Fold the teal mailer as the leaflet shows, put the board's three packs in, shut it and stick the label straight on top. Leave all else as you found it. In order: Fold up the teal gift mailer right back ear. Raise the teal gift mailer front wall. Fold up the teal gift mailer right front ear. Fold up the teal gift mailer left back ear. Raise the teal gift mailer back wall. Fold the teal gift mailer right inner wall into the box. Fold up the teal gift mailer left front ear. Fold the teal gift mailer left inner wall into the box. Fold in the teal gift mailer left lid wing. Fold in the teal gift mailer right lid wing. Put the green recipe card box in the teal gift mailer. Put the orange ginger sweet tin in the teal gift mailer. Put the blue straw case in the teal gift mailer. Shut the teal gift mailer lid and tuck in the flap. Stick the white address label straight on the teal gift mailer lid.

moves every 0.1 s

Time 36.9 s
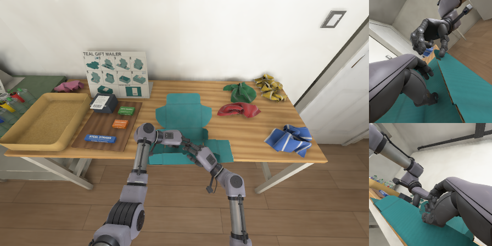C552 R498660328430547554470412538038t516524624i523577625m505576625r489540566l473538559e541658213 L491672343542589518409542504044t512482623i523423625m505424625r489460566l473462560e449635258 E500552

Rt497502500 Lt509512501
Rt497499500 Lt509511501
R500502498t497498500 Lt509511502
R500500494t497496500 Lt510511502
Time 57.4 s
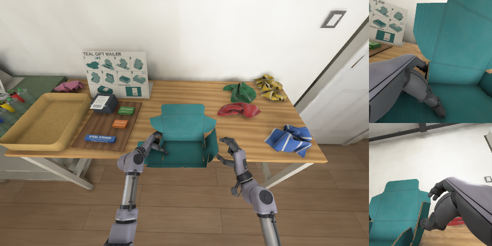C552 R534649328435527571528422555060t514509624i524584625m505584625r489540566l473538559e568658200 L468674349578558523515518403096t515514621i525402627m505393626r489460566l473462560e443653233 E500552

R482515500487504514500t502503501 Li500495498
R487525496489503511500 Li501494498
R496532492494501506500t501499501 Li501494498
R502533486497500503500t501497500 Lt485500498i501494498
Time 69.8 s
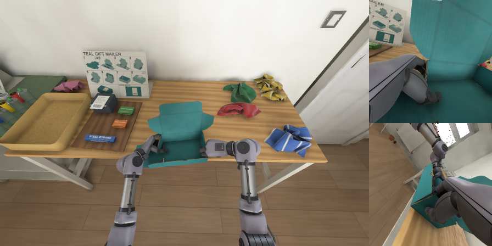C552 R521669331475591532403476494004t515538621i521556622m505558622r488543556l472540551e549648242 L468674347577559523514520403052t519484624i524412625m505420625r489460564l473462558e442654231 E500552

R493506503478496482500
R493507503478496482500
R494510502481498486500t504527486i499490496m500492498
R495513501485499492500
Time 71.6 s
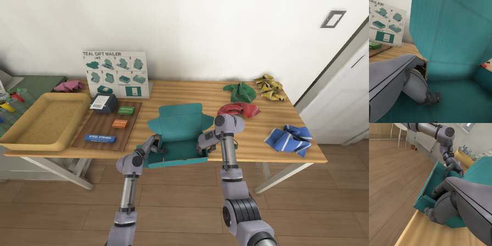C552 R520669332502600495400502492004t516536621i521555622m505555621r488543555l472540551e538633261 L468674347577559523514520403055t518486624i524412625m505421625r489460564l473462558e442654231 E500552

R498504498498500500500 L494495497
Rm500492496 L485493497
R498505498499499500500 L477492498t499501500i500503500m500494500r500500502l500501501
L468492497t500503500i500499500m500489500
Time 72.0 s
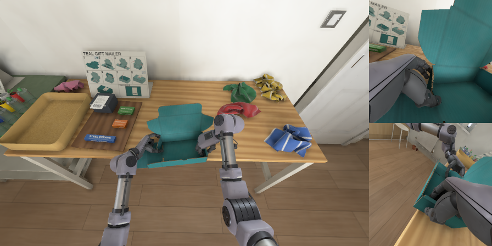C552 R520669332503600495401502490004t516537621i521556623m505556621r488543555l472540551e537633261 L460671346577559523514520403060t515491624i524414625m505418625r489460565l473462559e437654230 E500552

L462491496501501500500t500505500i500498500m500488500
Rt504532484i499484494m500486495 L465489494503505504500m500494500
R499504497 L471487492506511509500m500499500
R499504493498503500500 L482485490510519513500
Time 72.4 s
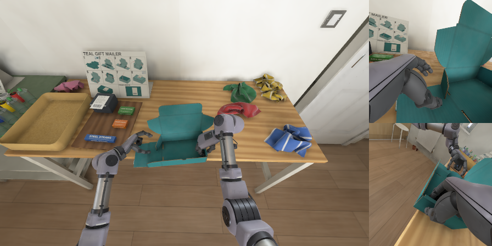C552 R520669332503600495400502490003t516537622i521555623m505555622r488543555l472540551e537633261 L447667343575563520504525403070t515495624i524411625m505410625r489460566l473463559e422652230 E500552

R498505489498505500500 L490484489512524516500
R499505489499506500500 L495487490511521515500
R500504491499505500500 L498490492508515511500
R500504493 L499496495504508506500
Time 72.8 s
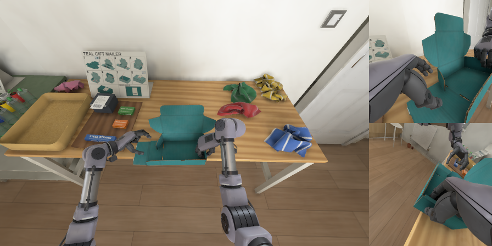C552 R519669328502600495400502498003t516537622i521555624m505555622r488543556l472540551e537636257 L444661339563577510468538413070t515496624i524411625m505410625r489460566l473463559e414648234 E500552

hold
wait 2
L500500499
hold
Rt502517494i499492497m500493497 L500501499500501500500t500495500i500503500m500503500
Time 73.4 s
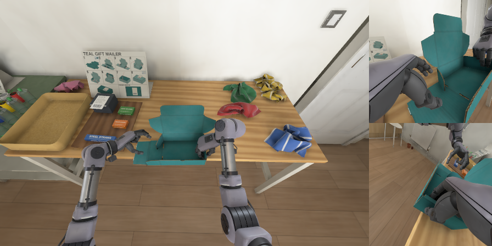C552 R519669328502600494400502498003t516537622i521555624m505555622r488543556l472540551e536637257 L444661339563577509467538413070t515496624i524411625m505410625r489460566l473463559e413648234 E500552

R499505497t500501500i500499500m500499500 L501501500501502501500t500492500i499507500m500507500
R498505497t500499500i500501500m500501500 L501501501501502502500t500489500i499510500m500510500
R498505497 L501500501502503502500t500495500i500505500m500506500
R498504498t500501499i500502500m500502500 L501500501502504502500t500496500i500505500m500505500
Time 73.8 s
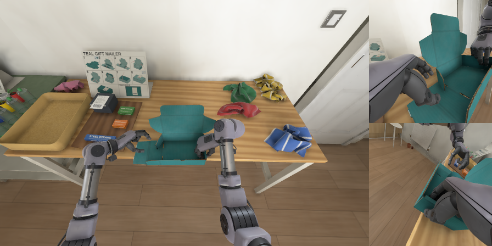C552 R518670328502600494400502498008t515533623i521556624m505556622r488543555l472540551e536637257 L444661339562578509462539416052t515486624i524420625m505419626r489460566l473463559e414647236 E500552

R498503498501500501500t500501499i500502500 L501500501502504503500t500501500i500501500m500501500
R498501498502500502500t501497499i500505500m500505500 L502500502503504503500t500491500i500506500m500505499r500500499
R499499498503500501500t500492501i501510501m500510502r500498505l500499504 L502501502503504503500t500499500i500501500m500502500
R499495499504500501500t500486501i501514501m500514502 L502500502502503503500t500498500i500502500m500502500
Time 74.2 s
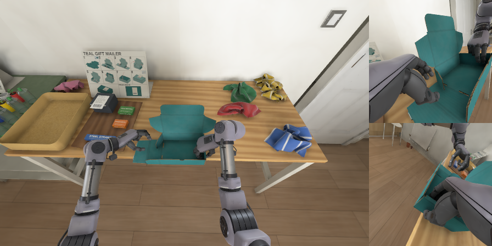C552 R518669327500600498400500498021t516528623i522564624m505564623r488542558l472539553e536638255 L445661340558581508455540420044t515482624i523423625m505423625r489459566l473463559e415646239 E500552

R498491501505501501500t499486502i501515501m500515502r500498509l500499504 L501499502502503502500i500499500
R498484505505501503500t499491501r500499506l500499504 L501500502503504502500r500500501
R496473512505500508500r500499505l500499504 L501501502503504503500
R493469516506500514500l500499503 L503500502503504503500
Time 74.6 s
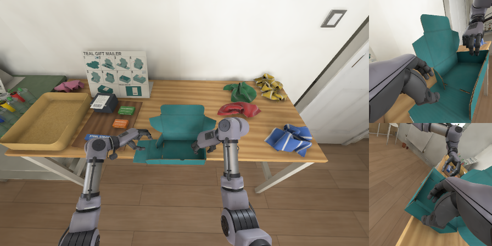C552 R516660331491599506400492498044t515517624i523576625m505576625r489540565l473538558e537638256 L446661341556583508450541424045t515483624i523423625m505423625r489460566l473463559e415645241 E500552

R486475514507502522500l500499502 L503499503502504502500
R476489509507502524500 L501500502502504502500
R467502506506502522500 L501501501503504503500
R464515504505501516500 L501500502503503503500
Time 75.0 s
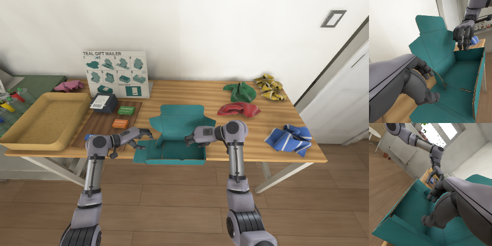C552 R505655335464592515407464499045t515516624i523576625m505576625r489540566l473537559e541640255 L446661342554584508444542429045t515483624i523423625m505423625r489460566l473463559e416644243 E500552

R470528501 L501499502502503503500
R480533500 L501500502502504503500
R489534499 L502500502502504503500
R497529499 L502500502503504502500
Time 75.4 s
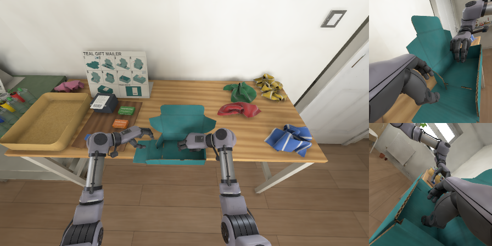C552 R495670335458589517409458498045t515516624i523576625m505576625r489540566l473537560e537641252 L447661343550586508438542434045t515483624i523423625m505423625r489460566l473463559e417643246 E500552

R500520500 L502500502503504502500
R500512500 L501500502502503503500
R499512499 L501500502502502502500
R499512498t501493502m500501501 L500501500501502501500
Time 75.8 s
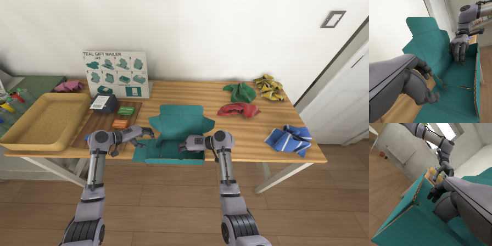C552 R496673336459589518409458498035t514526622i523576625m505576625r489540566l473537560e537641251 L447661344548587509434543438045t515483624i523423625m505423625r489460566l473463559e418642247 E500552

R499510497t502489503
Rt502485503
Rt502481503
Rt503479503
Rt503476503
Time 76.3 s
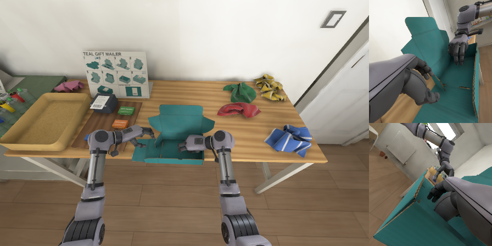C552 R496673336459589518409458498034t514528623i523576625m505577626r489540566l473537560e537641251 L447661344548588509433542439045t515483624i523423625m505423625r489459566l473463559e418642248 E500552

Rt503475502
Rt503473502 L500501497
Rt503472501
Rt503470501
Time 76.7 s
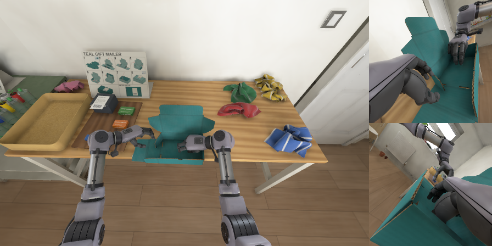C552 R495673336458589518409458498036t515526623i523576625m505577626r489540566l473537560e537641251 L447661344547588509433542439045t515483624i523423625m505423625r489459566l473463559e418642247 E500552

Rt503469500
Rt503468500
Rt503467499 L500502499
Rt503466499 L499508502500501500500
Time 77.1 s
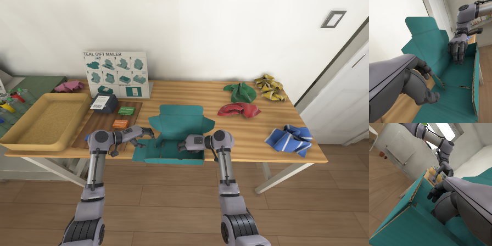C552 R495672337458589518409458498039t515523623i523576625m505577626r489540566l473537560e537641251 L447662344547588509433542439045t515483624i523423625m505423625r489460566l473463559e418642247 E500552

Rt503465499 L498513505500503500500
Rt503466499 L505515503502504499500
Rt503467498 L514513498505504498500
L523510493508502496500
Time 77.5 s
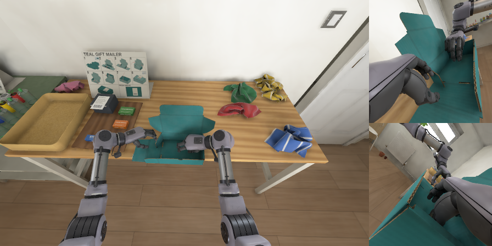C552 R494672337458589518409458498041t516521624i523576625m505577626r489540566l473537560e537641251 L449667345549587509431545444045t515483624i523423625m505423625r489459566l473463559e420641250 E500552

Rt502468498 L529506491511501494500
Rt503471499 L530506495512500492500
Rt503473499 L529506503512500491500
Rt503475499 L524504508508500494500
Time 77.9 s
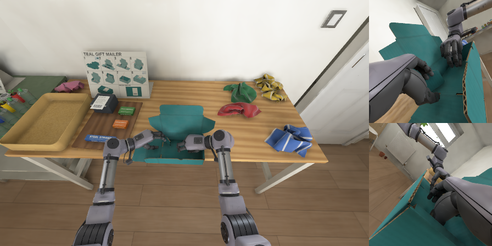C552 R494672337458589518409458498041t516521623i523576625m505577626r489540566l473537560e537641251 L462669346559577525437563455045t515483624i523423625m505424625r489459566l473463559e425645245 E500552

Rt504477500 L518502508
Rt504478500 L505501501
Rt504480500 L492499493499500500500
Rt504481500 L478491488493499504500m500499500
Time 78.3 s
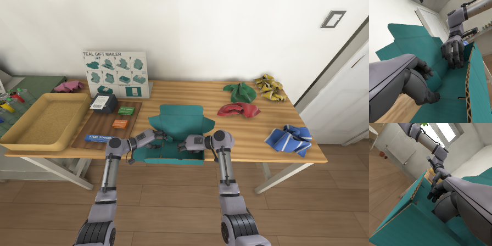C552 R495673337458589518409458498040t516522621i523576625m505577626r489540566l473537560e537641251 L462668346559577524437563454045t515483624i523423625m505424625r489459566l473463559e426645246 E500552

Rt504483501 L468482487486499507500
L464480483484498502500
L461485477486497494500
L465496465494499485500
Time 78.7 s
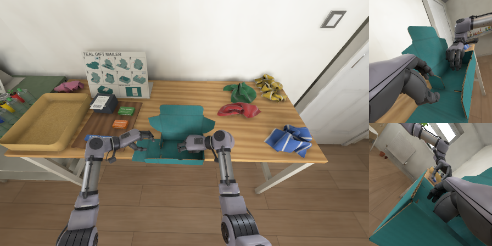C552 R495673337458589518409458498040t516522620i523576625m505577626r489540566l473537560e537641251 L448661339558581511438552441045t515483624i523423625m505423625r489459566l473463559e414644242 E500552

L474504456503502480500
L495507456509508484500
L515504466511512492500
L524503489508512495500
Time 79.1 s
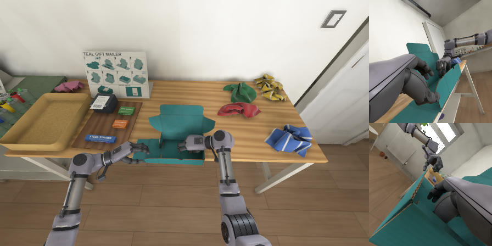C552 R495673337458589518409458498040t516522620i523576625m505577626r489540566l473537560e537641251 L445661323574566511445569453045t515483624i523423625m505423625r489459566l473463559e402646228 E500552

L523503510504510494500
L519501523503511491500
L514501525502513490500
L519499522502511491500
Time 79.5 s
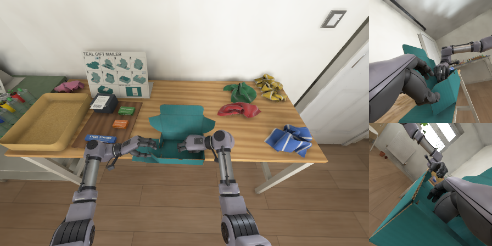C552 R495673337458589518409458498040t516522620i523576625m505577626r489540566l473537560e537641251 L455661332584555500448579468046t516484624i523423625m505423625r489459566l473463559e412641246 E500552

Rt505484502 L528499517501507494500
L533501508500504497500t499498500
L534501498500502499500
L530502488
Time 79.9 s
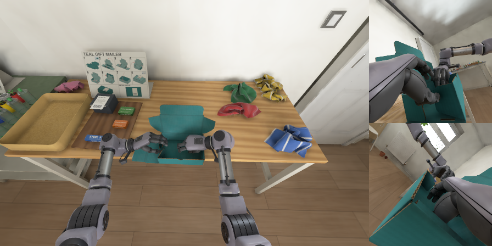C552 R495673337458589518409458498040t516522620i523576625m505577626r489540566l473537560e537641251 L469660334586551495450582472046t515484624i523423625m505423625r489459566l473463559e421636256 E500552

L525503481t500498500
Rt504484502 L516503482
L508501489
L497500500
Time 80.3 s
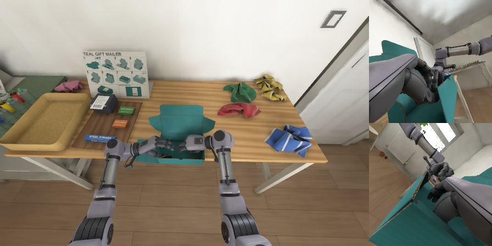C552 R495673337458589518409458498040t516522620i523576625m505577626r489540566l473537560e537641251 L474661329586551495450582472045t514483624i523423625m505423625r489459566l473463559e425643248 E500552

Rt504485502 L484500512t501499500
L472499515499496503500
L466496509498489509500
L464498502497481513500t500501500
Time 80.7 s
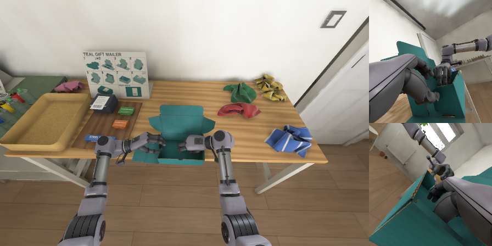C552 R495673337458589518409458498040t516522620i523576625m505577626r489540566l473537560e537641251 L462660335581558503447577464044t515482624i523423625m505423625r489459566l473463559e419640250 E500552

L460500505498475514500
Rt504485503 L462503509501475511500
Rt504486503 L470505512503480507500
L480506510502486504500
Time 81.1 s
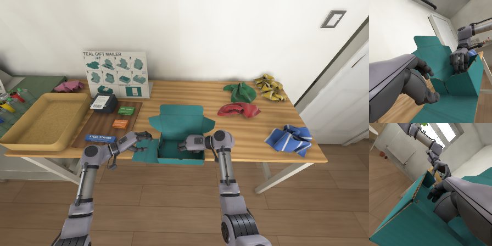C552 R495673337458589518409458498039t516523620i523576625m505577626r489540566l473537560e537641251 L446661340567569529450570448045t515483624i523423625m505423625r489459566l473463559e410646236 E500552

L490504505
hold
hold
Rt504484503
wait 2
Rt503482502 L501501498
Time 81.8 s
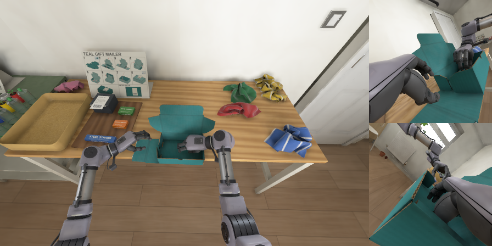C552 R495673337459589518409458498038t516524621i523576625m505577626r489540566l473537560e537641251 L445662342565569531452569447045t515483624i523423625m505423625r489459566l473463559e409646235 E500552

hold
Rt503481503 L501501498
Rt503482503
hold
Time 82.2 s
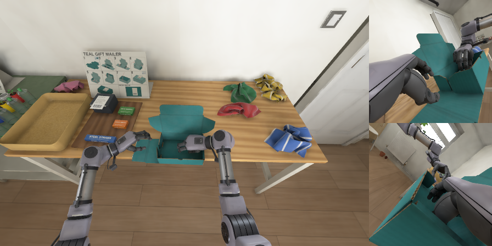C552 R495673337459589518409458498039t516523622i523576625m505577626r489540566l473537560e537641251 L445662341565569531452569447045t515483624i523423625m505423625r489459566l473463559e409646235 E500552

Rt503480503 L499501496501499499500
L496500485504498496500
Rt503479502 L491500472509496492500
Rt502478502 L486502459514493488500
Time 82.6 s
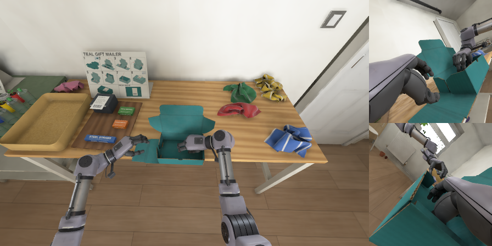C552 R495673337459589518409458498038t517524622i523576625m505577626r489540566l473537560e537641251 L444661336568563538458576450045t515483624i523423625m505423625r489459566l473463559e405648227 E500552

Rt502477502 L483506451518491486500
Rt501476502 L480519456517488488500
Rt501475501 L479533468515487490500
L484539485510490494500
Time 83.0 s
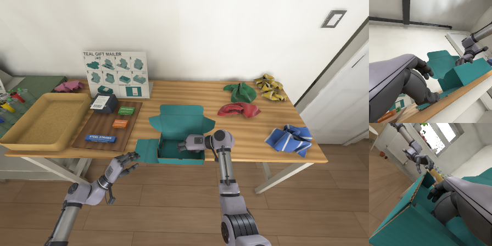C552 R495672336459589518409458498039t516522623i523576625m505577626r489540566l473537560e537641251 L436668320568539562479592466045t515483624i523423625m505423625r489459566l473463559e396648207 E500552

Rt501474501 L491536502504495497500
L497521514
Rt502474501 L501503519
L502486515498500499500
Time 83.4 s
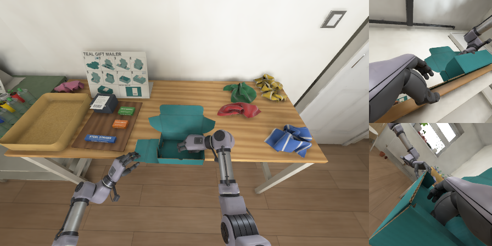C552 R495672336459589518409458498040t516522623i523576625m505577626r489540566l473537560e537641251 L433675326567534566483594469045t515483624i523423625m505423625r489459566l473463559e401649215 E500552

Rt501473500 L504475508497498497500
L506467503495496493500
L509462502494495490500
L517460503494495487500
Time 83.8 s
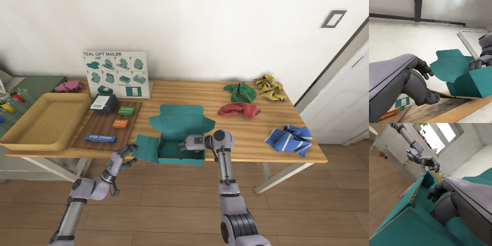C552 R495672336458589518409458498041t516521623i523576625m505577626r489540566l473537560e537641251 L436660328567532567496592461048t514486625i523423625m505423625r489459566l473463559e399649211 E500552

Rt501475500 L524463502493496484500t501497500
L532469501494497484500
L538478501497497486500t501496500
Rt501476500 L536493503501499493500
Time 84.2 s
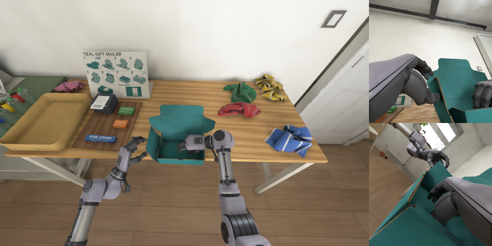C552 R495672336459589518409458498041t516520622i523576625m505577626r489540566l473537560e537641251 L449648330569523568516588455046t514484625i523423625m505423625r489459566l473463559e408653207 E500552

Rt501477500 L527508505504503502500
L517518505507508511500t501499500
Rt502478501 L512524505509512518500
Rt502479501 L507522503507511518500t501501500
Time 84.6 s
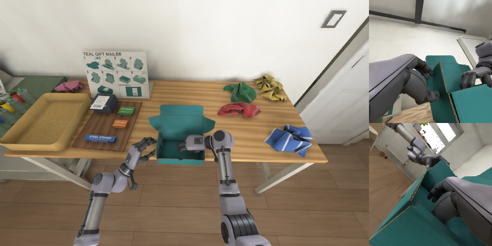C552 R495673336459589518409458498041t516521621i523576625m505577626r489540566l473537560e537641251 L458656333573528562495593464043t516481624i523423625m505423625r489459566l473463559e415655215 E500552

Rt502480501 L504518501505509515500t500503500
Rt502482501 L502511500503506510500i500501500
Rt502483501 L501505499
Rt502484501
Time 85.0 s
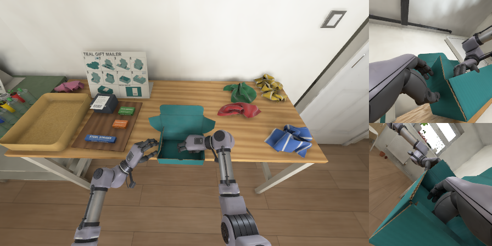C552 R495673336459589518409458498040t516521621i523576625m505577626r489540566l473537560e537641251 L458659333574534558482593469046t516483624i523421626m505423625r489459566l473463559e414653220 E500552

Rt503484501 Li500503500
hold
Li500504499
Rt503484502
hold
L502501497501501503500i500503500
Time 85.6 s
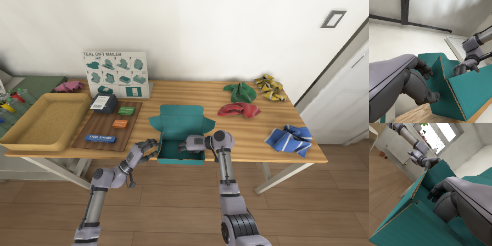C552 R495673336458589518409458498040t516522620i523576625m505577626r489540566l473537560e537641251 L458659333574534558482593469045t516483624i523423625m505423625r489459566l473463559e414653220 E500552

L504500496503504508500
L507498496504507514500
Rt503485502 L510497496504511519500
L511498498501513523500i500501500
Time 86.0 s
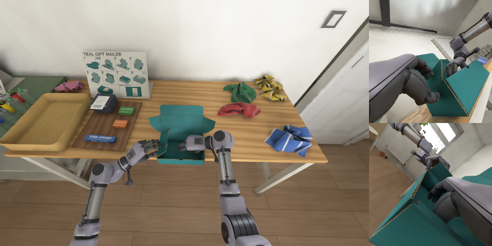C552 R495673336459589518409458498040t516521620i523576625m505577626r489540566l473537560e537641251 L461659332571548552458588478044t516483624i523426625m505423625r489459566l473463559e415653222 E500552

L510500502497514525500i500499500
L508501504495513525500
L508502504495513525500i500498501
Rt504486503 L509504504495514525500i500498501
